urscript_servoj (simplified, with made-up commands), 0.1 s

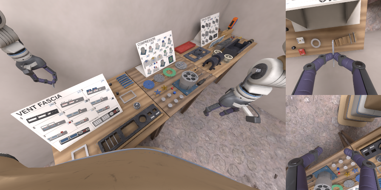R joints 112 51 -103 134 -84 13 77, 293 -301 252, 0 0 -100, -9 100 0, 50, tips 0 -34 146, 0 33 147. L joints 121 53 -130 67 -82 22 48, 411 529 268, 1 1 -100, -61 79 0, 0, tips 0 7 145, 0 -7 146. Torso joints 608. Base. Camera 90 7 647, 58 4 -81, 8 -100 0
right: servoj([1.9598, 0.8888, -1.7927, 2.3343, -1.4646, 0.2258, 1.3391])
right: rq_move(154)
right: set_thumb([0.000, -0.034, 0.146])
right: set_index([0.000, 0.033, 0.147])
left: servoj([2.1033, 0.9190, -2.2752, 1.1772, -1.4285, 0.3778, 0.8319])
left: rq_move(255)
left: set_thumb([0.000, 0.007, 0.145])
left: set_index([0.000, -0.007, 0.146])
set_torso([0.608])
set_base([0.000, 0.000, 0.0000])

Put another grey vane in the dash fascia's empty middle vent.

right: servoj([1.9584, 0.8897, -1.7933, 2.3344, -1.4635, 0.2234, 1.3387])
right: set_index([0.000, 0.033, 0.146])
left: servoj([2.2888, 0.9160, -2.3335, 1.4634, -1.4537, 0.4156, 0.9520])
left: set_thumb([0.000, -0.007, 0.138])
left: set_index([0.000, 0.015, 0.134])
set_base([0.000, 0.000, 0.0004])
